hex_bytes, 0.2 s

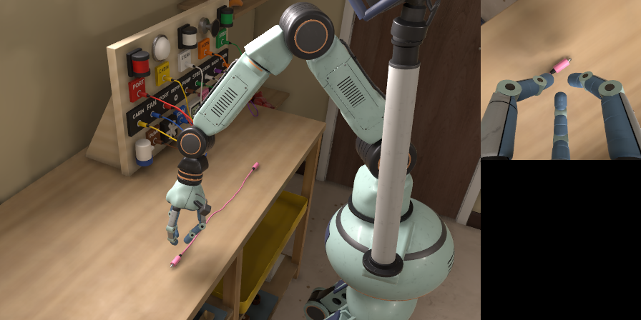R -117 809 853, -15 94 -29, -99 -17 -3, 22, tips 0 -19 147, 17 9 147, -16 9 147. Base. Camera 877, 2 56 83, 100 -4 0

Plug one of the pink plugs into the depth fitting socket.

7DD7D68B78248097D0D6D800800800800800800800800800800800800
